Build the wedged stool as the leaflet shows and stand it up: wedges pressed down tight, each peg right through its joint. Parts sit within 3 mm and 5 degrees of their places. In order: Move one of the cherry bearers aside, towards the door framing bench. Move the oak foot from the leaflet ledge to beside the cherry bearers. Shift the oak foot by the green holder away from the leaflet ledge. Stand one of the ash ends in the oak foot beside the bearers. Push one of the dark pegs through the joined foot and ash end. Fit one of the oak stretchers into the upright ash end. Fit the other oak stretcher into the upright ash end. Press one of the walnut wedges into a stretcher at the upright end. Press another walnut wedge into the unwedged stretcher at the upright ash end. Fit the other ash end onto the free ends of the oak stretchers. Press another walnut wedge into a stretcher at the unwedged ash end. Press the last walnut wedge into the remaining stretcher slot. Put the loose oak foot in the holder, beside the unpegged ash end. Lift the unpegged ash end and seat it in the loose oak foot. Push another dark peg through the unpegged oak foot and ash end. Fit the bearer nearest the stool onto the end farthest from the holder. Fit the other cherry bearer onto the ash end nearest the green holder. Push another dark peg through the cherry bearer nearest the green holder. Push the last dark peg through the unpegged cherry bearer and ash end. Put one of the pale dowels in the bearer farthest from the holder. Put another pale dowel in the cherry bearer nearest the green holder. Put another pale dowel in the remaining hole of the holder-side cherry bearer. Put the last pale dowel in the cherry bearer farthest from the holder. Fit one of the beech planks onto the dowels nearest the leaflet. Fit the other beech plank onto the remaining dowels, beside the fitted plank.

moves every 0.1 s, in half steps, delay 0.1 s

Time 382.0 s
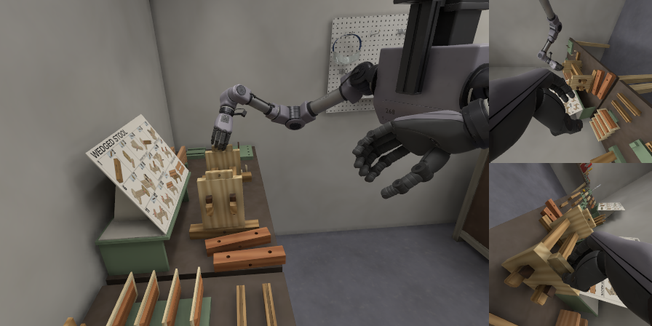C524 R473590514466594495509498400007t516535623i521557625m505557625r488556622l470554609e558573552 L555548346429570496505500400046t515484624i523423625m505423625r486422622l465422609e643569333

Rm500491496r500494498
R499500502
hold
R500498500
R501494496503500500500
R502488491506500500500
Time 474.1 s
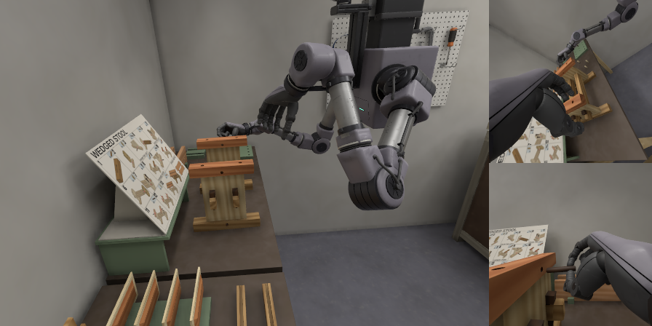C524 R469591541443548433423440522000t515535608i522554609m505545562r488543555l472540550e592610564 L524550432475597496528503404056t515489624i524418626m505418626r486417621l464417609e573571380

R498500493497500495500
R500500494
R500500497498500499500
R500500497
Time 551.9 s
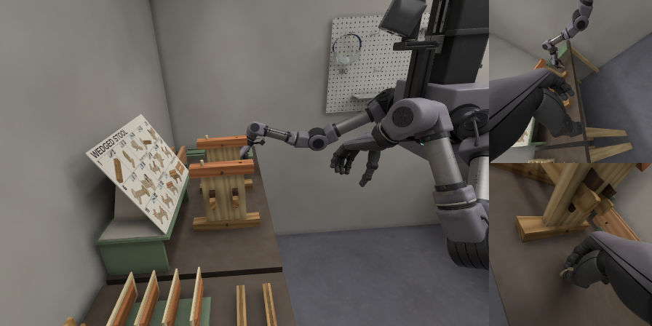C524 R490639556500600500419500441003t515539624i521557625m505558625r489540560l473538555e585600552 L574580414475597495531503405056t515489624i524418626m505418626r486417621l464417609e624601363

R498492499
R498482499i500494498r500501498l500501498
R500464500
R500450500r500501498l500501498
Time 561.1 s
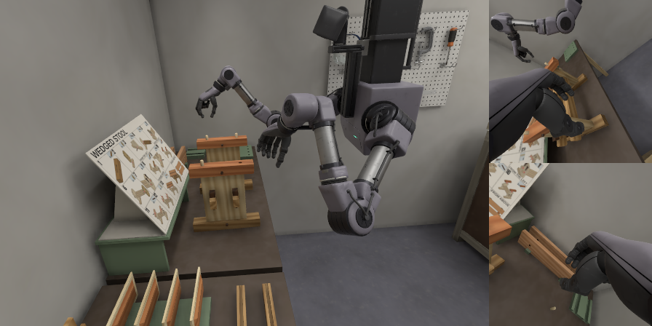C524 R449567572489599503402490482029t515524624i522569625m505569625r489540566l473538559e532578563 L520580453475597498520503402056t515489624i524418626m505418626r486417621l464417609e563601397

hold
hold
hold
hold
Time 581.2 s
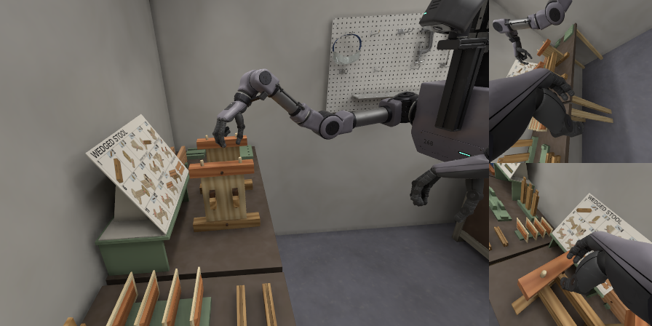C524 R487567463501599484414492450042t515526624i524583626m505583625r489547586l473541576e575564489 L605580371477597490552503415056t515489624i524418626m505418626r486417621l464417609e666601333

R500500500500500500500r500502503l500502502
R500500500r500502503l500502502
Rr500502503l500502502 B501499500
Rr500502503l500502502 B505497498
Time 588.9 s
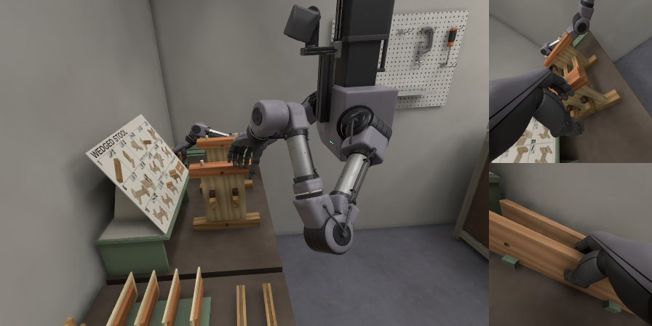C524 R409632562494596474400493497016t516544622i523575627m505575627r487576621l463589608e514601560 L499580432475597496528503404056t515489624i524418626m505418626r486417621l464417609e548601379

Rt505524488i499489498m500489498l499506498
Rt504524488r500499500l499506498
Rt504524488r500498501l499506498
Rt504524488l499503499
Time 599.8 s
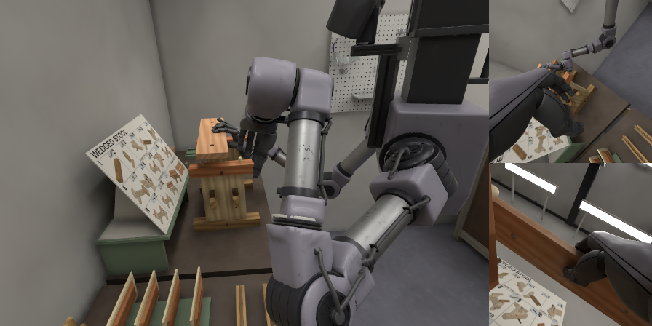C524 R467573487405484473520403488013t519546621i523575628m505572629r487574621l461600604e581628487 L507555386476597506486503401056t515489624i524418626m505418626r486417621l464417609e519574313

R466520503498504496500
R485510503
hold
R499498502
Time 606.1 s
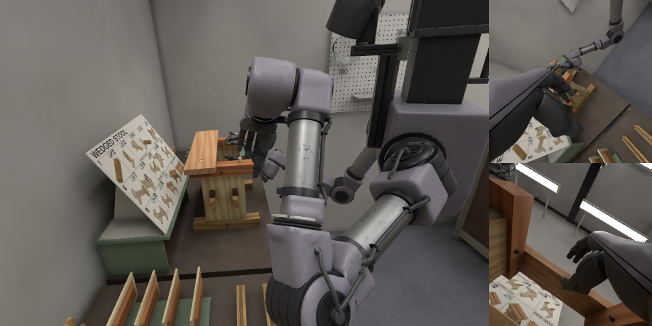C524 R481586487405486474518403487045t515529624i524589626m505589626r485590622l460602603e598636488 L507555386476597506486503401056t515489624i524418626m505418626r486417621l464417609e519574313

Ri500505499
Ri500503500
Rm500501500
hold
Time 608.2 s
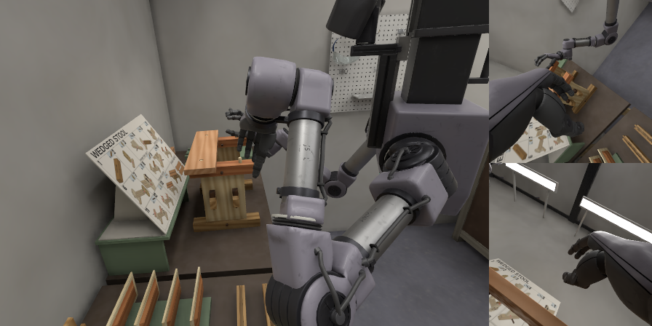C524 R486562495406496467510402483044t515537624i525596626m505596625r485596622l460602603e594631500 L506555386476597506486503401056t515489624i524418626m505418626r486417621l464417609e520574313

R537498578509488474500
R538500576507490472500
R536498569508492475500
R529498550504496483500
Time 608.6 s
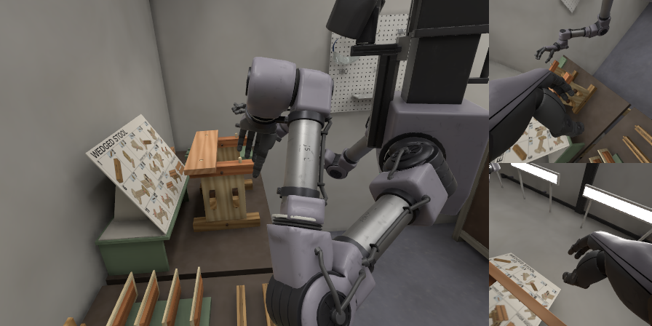C524 R494563511410517460492403477044t515537624i525596626m505596625r485596622l460602603e606620525 L507555386476597507486503401056t515489624i524418626m505418626r486417621l464417609e520574313

R517496533502498488500
R508498515
R502500504501500498500
hold
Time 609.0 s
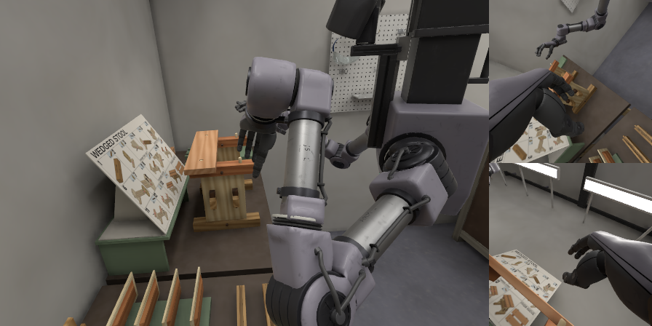C524 R497562516411522460487404476044t515537624i525596626m505596625r485596622l460602603e610616530 L506555386476597506486503401056t515489624i524418626m505418626r486417621l464417609e520574313

hold
hold
B501495505
B504486513
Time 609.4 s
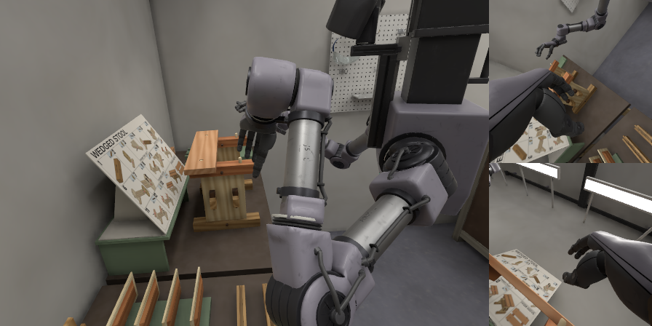C524 R496563515411522459487404476044t515537624i525596626m505596625r485596622l460602603e609616531 L507555386476597506487503401056t515489624i524418626m505418626r486417621l464417609e520574313

B508476521
B511467529
B514458538
B516452544
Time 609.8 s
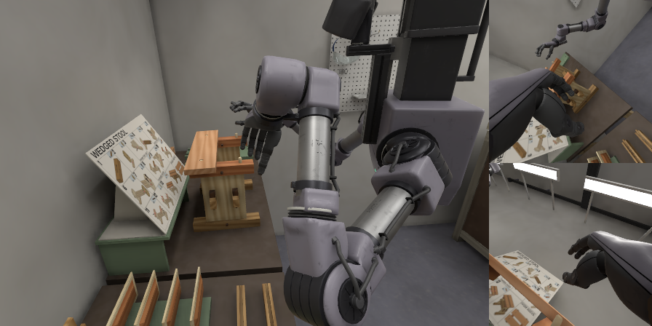C524 R488563519415522452490404475044t515537624i525596626m505596625r485596622l460602603e600616544 L510555391475597504495503400056t515489624i524418626m505418626r486417621l464417609e530574319

B519446549
B521441554
B521439556
B522438557
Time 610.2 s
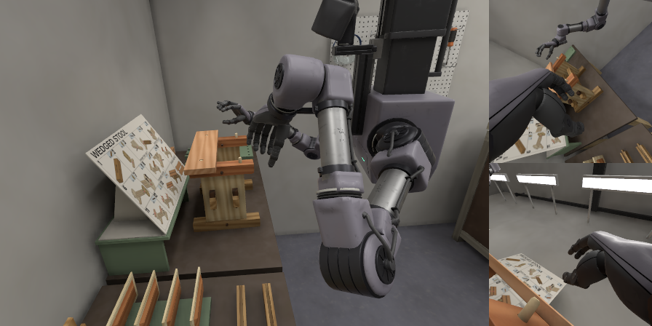C524 R473562525424522439494404473044t515537624i525596626m505596625r485596622l460602603e579616567 L515555402475597500512503401056t515489624i524418626m505418626r486417621l464417609e546574334

B522437558
B521440555
B521441554
B519447549
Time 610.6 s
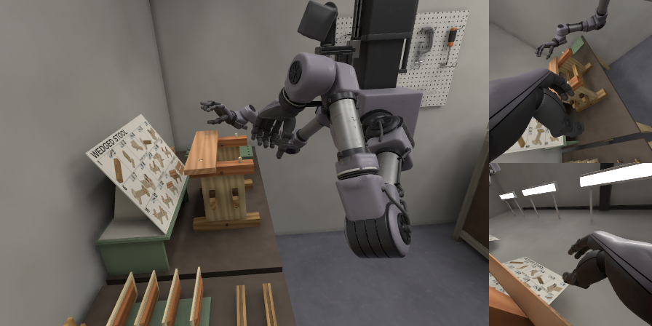C524 R457562528436522427498404473044t515537624i525596626m505596625r485596622l460602603e554616587 L519555414475597496528503404056t515489624i524418626m505418626r486417621l464417609e561574352

B517451545
B514459538
B511468530
B508477522
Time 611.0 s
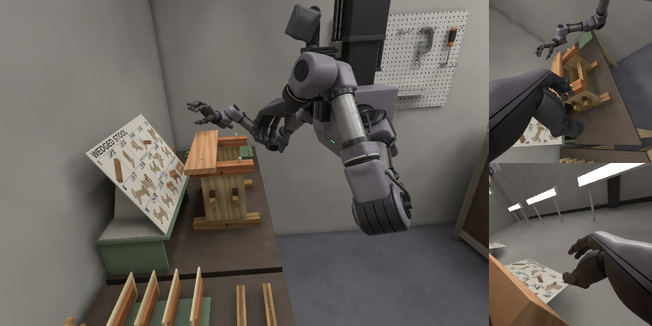C524 R444562528445522419502404473044t515537624i525596626m505596625r485596622l460602603e534616598 L520555422476597493540503408056t515489624i524418626m505418626r486417621l464417609e570574366

B504485513
hold
hold
hold
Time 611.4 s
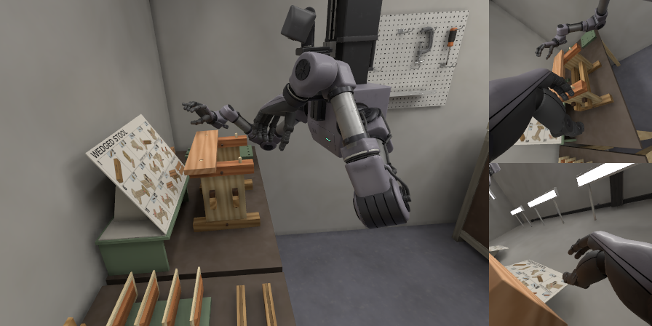C524 R442563527447522418502404473044t515537624i525596626m505596625r485596622l460602603e530616601 L521555424476597492542503409056t515489624i524418626m505418626r486417621l464417609e571574369

hold
hold
hold
hold
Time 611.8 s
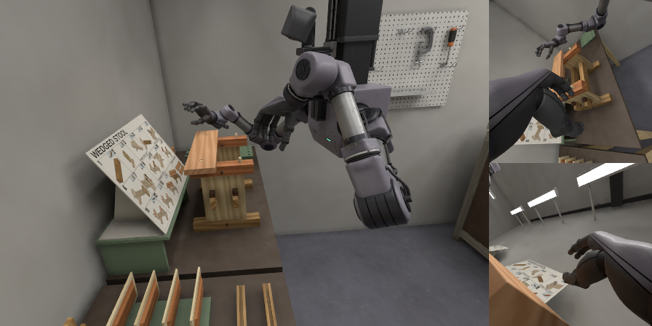C524 R442562527447522418502404473044t515537624i525596626m505596625r485596622l460602603e530616600 L521555423476597492542503409056t515489624i524418626m505418626r486417621l464417609e571574369

R492502501504500498500
R481506505509502495500
R464512509515504489500
R452518514521506484500
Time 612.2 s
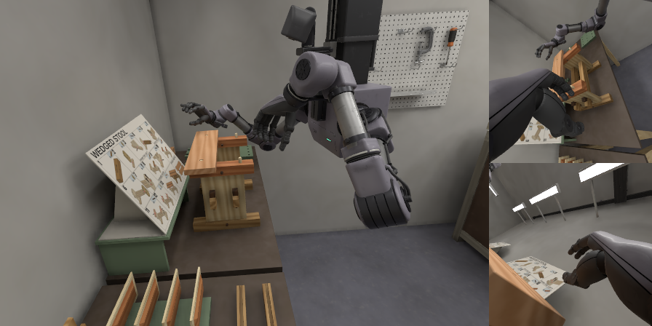C524 R438564528447530421498406466044t515537624i525596626m505596625r485596622l460602603e527616598 L521555423476597492542503409056t515489624i524418626m505418626r486417621l464417609e571574369

R446520518524510481500
R444522521525512477500
R447522523522514474500
R450520526519516474500
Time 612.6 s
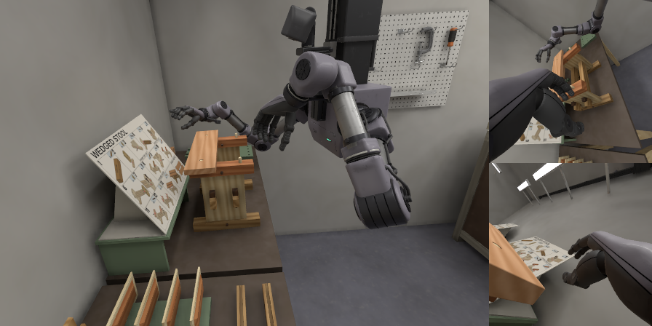C524 R426570533448552432479415452044t515537624i525596626m505596625r485596622l460602603e519612591 L521555423476597492542503409056t515489624i524418626m505418626r486417621l464417609e571574369

R457518527517518473500
R460516529515520473500
R463516529515520473500
R467514527512520473500
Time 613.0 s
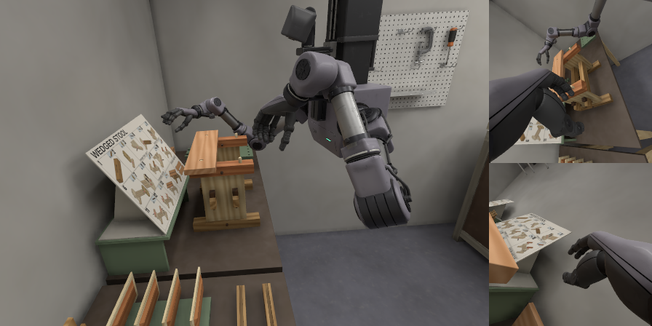C524 R417575540453569446455428447044t515537624i525596626m505596625r485596622l460602603e513609586 L521555423476597492542503409056t515489624i524418626m505418626r486417621l464417609e571574369

R471512528512522473500
R474510531511524475500
R477508530509524474500
R481508529506524474500
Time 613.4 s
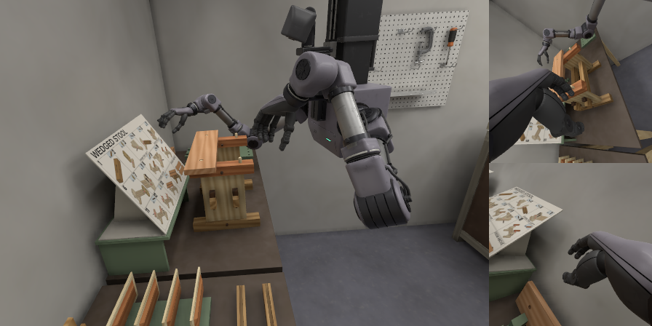C524 R411578547460582458433443452044t515537624i525596626m505596625r485596622l460602603e508604580 L521555423476597492542503409056t515489624i524418626m505418626r486417621l464417609e571574369

R484506528506526474500
R487504528506526477500
R490502528506526477500
R491502526504526477500
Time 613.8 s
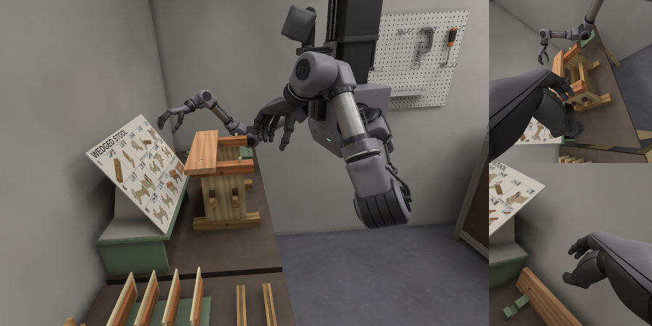C524 R409579554470590468416459465044t515537624i525596626m505596625r485596622l460602603e503600575 L521555423476597492542503409056t515489624i524418626m505418626r486417621l464417609e571574369

R491508524502526478500
R488522524502526478500
R480548517499522483500
R476572514496520486500
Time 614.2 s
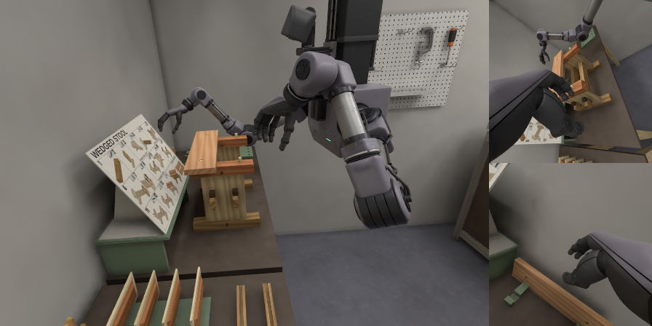C524 R406585559479594473405473482044t515537624i525596626m505596625r485596622l460602603e501598571 L520555423476597492542503409056t515489624i524418626m505418626r486417621l464417609e571574369

R475588511497520487500
R474598509498520490500
R469590506498516493500
R467582501498512493500
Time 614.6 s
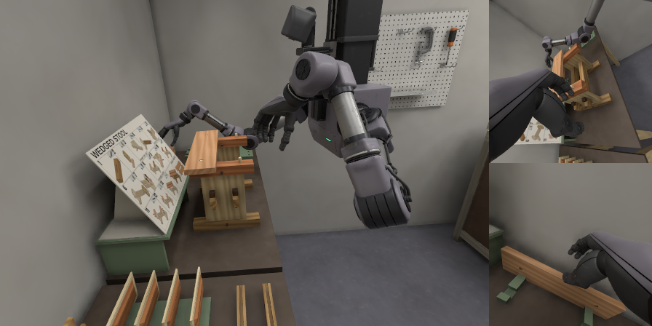C524 R400605561483595473402482496044t515537624i525596626m505596625r485596622l460602603e503602569 L521555423476597492542503409056t515489624i524418626m505418626r486417621l464417609e571574369

R470556498
R477532496500502500500
R487514497
hold
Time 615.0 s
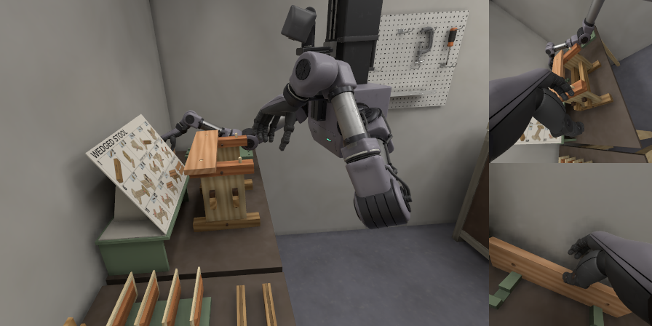C524 R395613561484595473401483499044t515537624i525596626m505596625r485596622l460602603e502601566 L521555423476597492542503409056t515489624i524418626m505418626r486417621l464417609e571574369

hold
hold
R500506503
R500514503502502501500
R500530503
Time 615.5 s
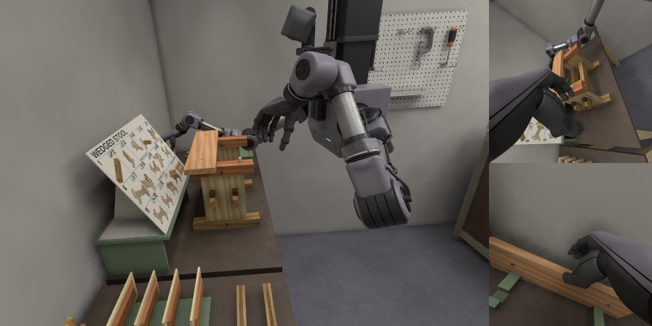C524 R395614561484595473401483499044t515537624i525596626m505596625r485596622l460602603e503602566 L520555423476597492542503409056t515489624i524418626m505418626r486417621l464417609e571574369

R502544501
R502548501
R500542500
R500536500
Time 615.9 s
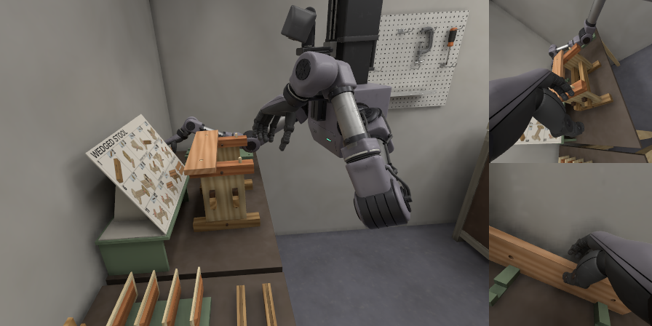C524 R395623561483595474402483500044t515537624i525596626m505596625r485596622l460602603e505605566 L521555423476597492542503409056t515489624i524418626m505418626r486417621l464417609e571574369

R500528500
R500520500
R500514500
hold
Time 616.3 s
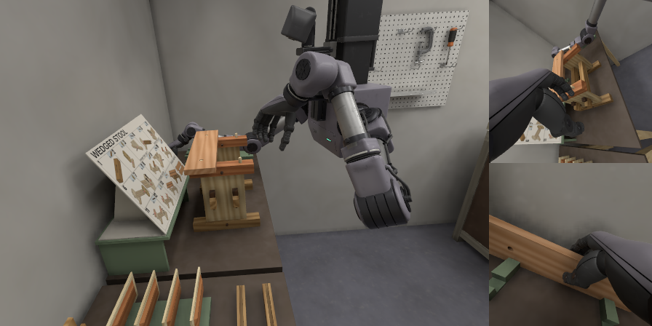C524 R395628561483595474402482500044t515537624i525596626m505596625r485596622l460602603e506606566 L521555423476597492542503409056t515489624i524418626m505418626r486417621l464417609e571574369

R500504500
hold
hold
Rt502510497i500495500m500493500r501492500
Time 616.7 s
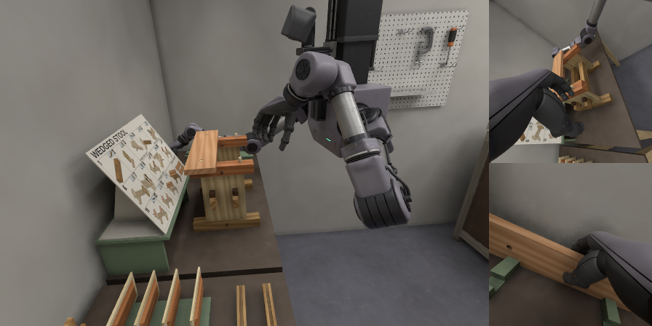C524 R395629561483595474402482500044t515537624i525596626m505596625r485596622l460602603e506606566 L520555423476597492542503409056t515489624i524418626m505418626r486417621l464417609e571574369

Rt506527488i499486501m500488500l500501500
Rt506527487i499486501m500488500l500499500
Rt504520488i499488500m500490500
Rt505521485i499491499m500491500l500498501
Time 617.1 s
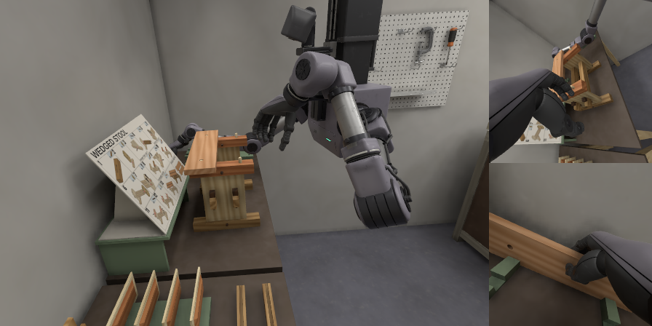C524 R395629562483595474402483499015t519554618i524584626m505584625r486588622l460602603e506606566 L521555423476597492542503409056t515489624i524418626m505418626r486417621l464417609e571574369

Rt505524483i499489499m500490500
Ri499486499m500490500l500500501
Rt504523484l500501499
hold
Rm500489498l500500501
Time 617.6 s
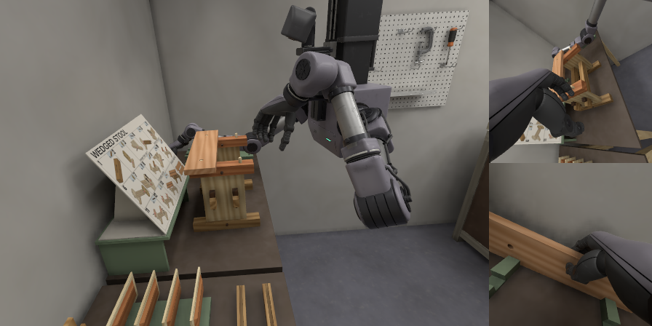C524 R395629561483595474402483499013t519555618i524584626m505584627r486588622l460602603e506606566 L521555423476597492542503409056t515489624i524418626m505418626r486417621l464417609e571574369

hold
hold
R500498500t505522484
R500494500l501497502
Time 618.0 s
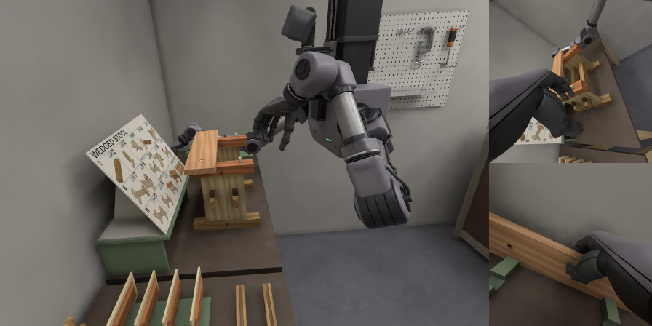C524 R395629561483595474402483499013t518555618i524584626m505583627r486588622l460603603e506606566 L521555423476597492542503409056t515489624i524418626m505418626r486417621l464417609e571574369

R500488500
R499478502l501496502
R497462503
R497452503l500499501
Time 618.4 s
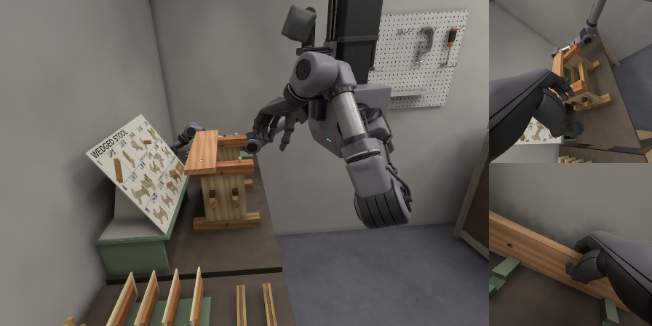C524 R396627562484595474401483500013t519555618i524584626m505584627r486588622l461600604e505605566 L521555423476597492542503409056t515489624i524418626m505418626r486417621l464417609e571574369

R499434504
R498420506
R498412506
R498402506
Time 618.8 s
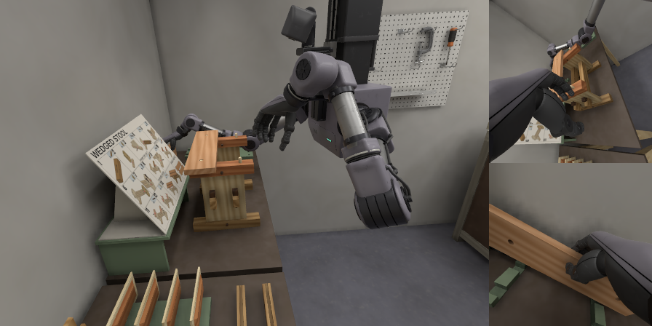C524 R395613562484595474401483500013t519555618i524584626m505583627r486588622l461598605e502599567 L521555423476597492542503409056t515489624i524418626m505418626r486417621l464417609e571574369

R498398506
R498398506
R498402506
R498414506
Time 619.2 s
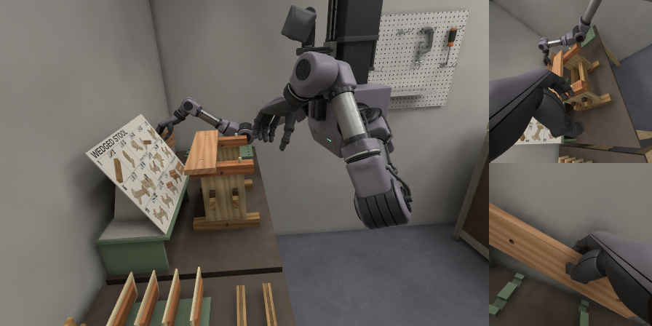C524 R395591563483595474402483500013t519555618i524584626m505583627r486588622l461598605e496588566 L521555423476597492542503409056t515489624i524418626m505418626r486417621l464417609e571574369

R499434504
R500458503
R500480500
hold
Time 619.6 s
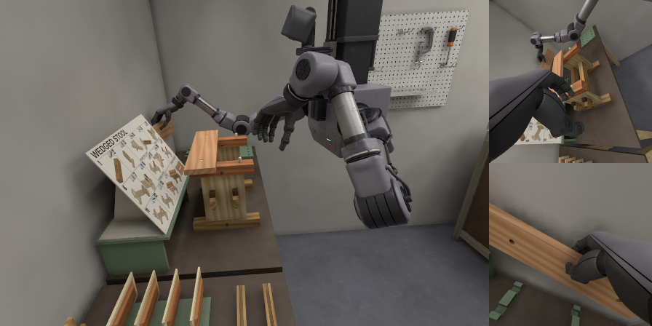C524 R395579564483595474401483500013t519555618i524584626m505583627r486588622l461598605e494582566 L521555423476597492542503409056t515489624i524418626m505418626r486417621l464417609e571574369

hold
R499496502
R500494503
R509486505
R516476508499500504500
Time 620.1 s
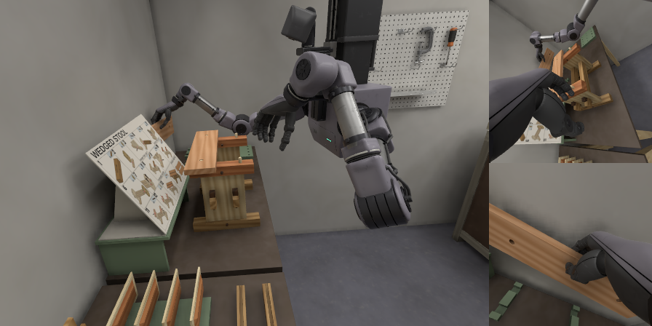C524 R396578564483595474401483500013t519555618i524584626m505583627r486588622l461598605e494582566 L521555423476597492542503409056t515489624i524418626m505418626r486417621l464417609e571574369

R522456521494500510500
R524438533487498518500
R522422545484496526500
R521416546483496530500
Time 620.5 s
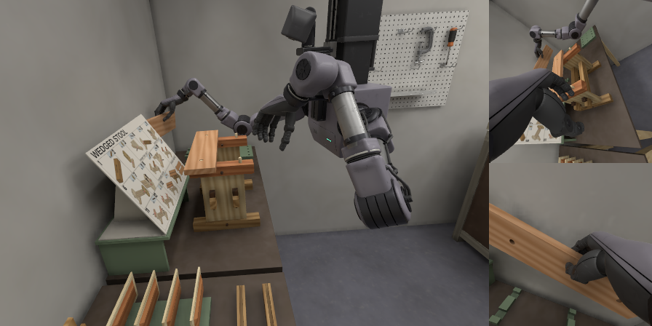C524 R401567571472590467404471501013t520555618i524584626m505583627r486588622l461598605e496585576 L521555423476597492542503409056t515489624i524418626m505418626r486417621l464417609e571574369

R526410540481492531500
R537406534480490533500
R546406526483488533500
R554410517486486530500
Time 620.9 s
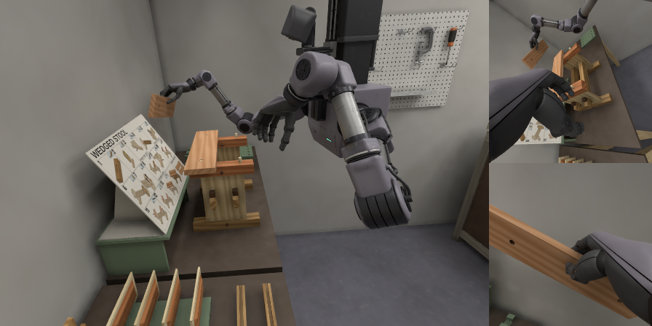C524 R408547577455576453414449499013t520555618i524584626m505583627r486588622l461598605e502585592 L521555423476597492542503409056t515489624i524418626m505418626r486417621l464417609e571574369

R563414506487482525500
R569418495488480524500
R574426486490480521500
R578434479492478519500
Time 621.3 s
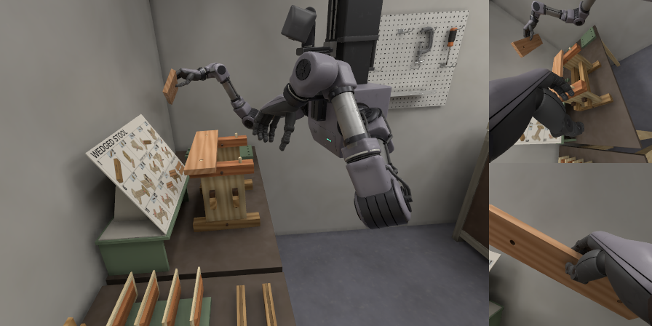C524 R423529576450564441425435493013t520555618i524584626m505582627r486588622l461598605e510583607 L521555423476597492542503409056t515489624i524418626m505418626r486417621l464417609e571574369

R583442470494476516500
R585450464494476513500
R587460458495474509500
R587470455496474505500
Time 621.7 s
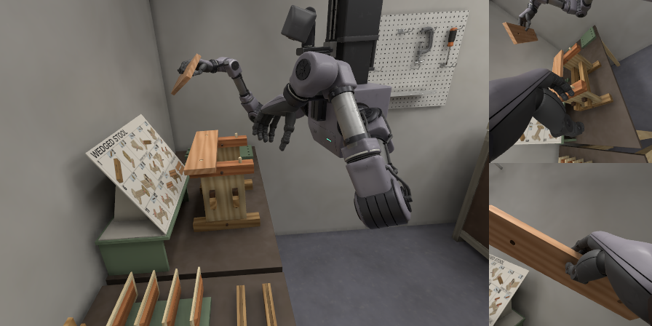C524 R442518567456557431434427482013t520555618i524584626m505582627r486588622l461598605e519579619 L521555423476597492542503409056t515489624i524418626m505418626r486417621l464417609e571574369

R588478451499474502500
R586484450498474499500
R574492449496474499500
R559498448493476502500
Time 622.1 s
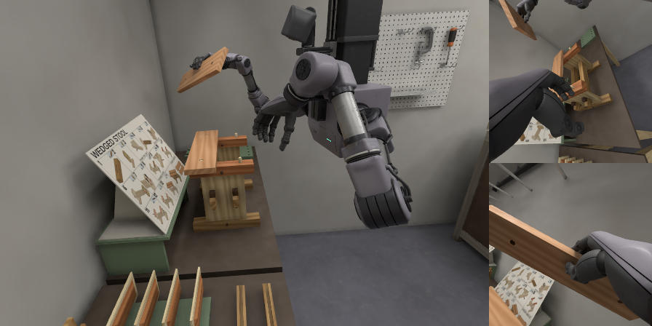C524 R461516555470557423438427470013t520555618i524584626m505582627r486588622l461598605e528574628 L521555423476597492542503409056t515489624i524418626m505418626r486417621l464417609e571574369

R531500450488476508500
R502502454482478516500
R483500457475482521500
R477502459472486521500
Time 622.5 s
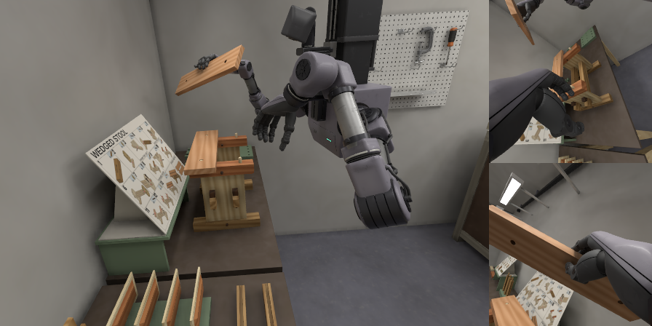C524 R464516544478544413451418470013t520555618i524584626m505582627r486588622l461598605e525580624 L521555423476597492542503409056t515489624i524418626m505418626r486417621l464417609e571574369

R477502462472488521500
R476502464469492521500
R474502468468496520500
R472508471467498517500
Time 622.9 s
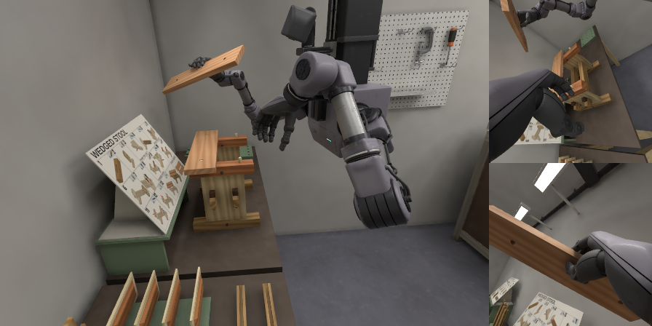C524 R459516536479520404467407487013t520555618i524584626m505582627r486588622l461598605e519593612 L521555423476597492542503409056t515489624i524418626m505418626r486417621l464417609e571574369

R472514474469502516500
R474522475476506516500
R479540475492510516500
R484558476507514519500
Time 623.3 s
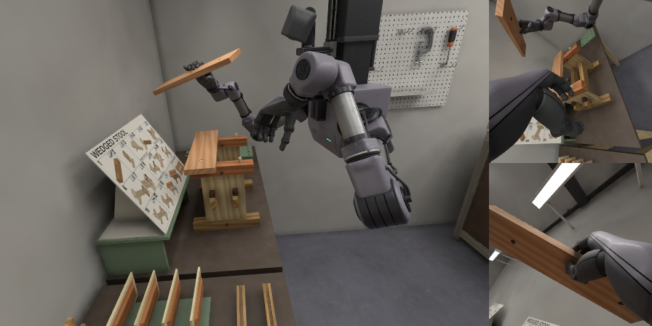C524 R453521530474502403478402504013t520555618i524584626m505582626r486588622l461598605e518604601 L521555423476597492542503409056t515489624i524418626m505418626r486417621l464417609e571574369

R488570480519516521500
R491576479523516522500
R495574481525514521500
R497570482525512521500
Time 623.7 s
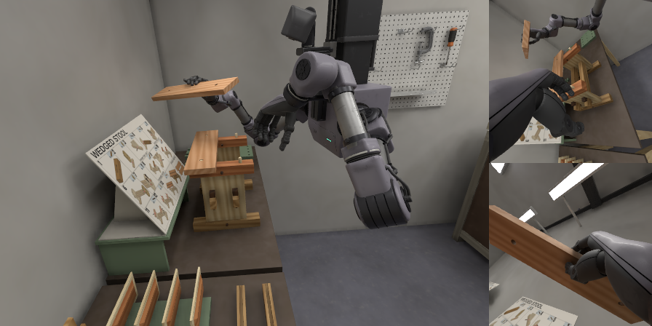C524 R450538526461512409493401489013t520555618i524584626m505582626r486588622l461598605e523611600 L521555423476597492542503409056t515489624i524418626m505418626r486417621l464417609e571574369

R499550489517508517500
R498532493511504512500
R500512497
R498502499502500501500
